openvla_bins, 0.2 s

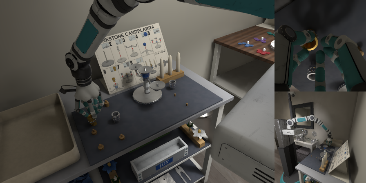R -197 86 819, 7 81 58, 80 -40 46, 23, tips 0 -29 146, 14 -4 147, 8 11 147, -9 13 147, -32 -7 146. Base. Camera 1437, -10 -80 -59

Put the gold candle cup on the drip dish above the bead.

128 122 124 128 128 128 74 128 125 128 133 127 127 132 133 127 125 132 127 127 126 127 128 128 128
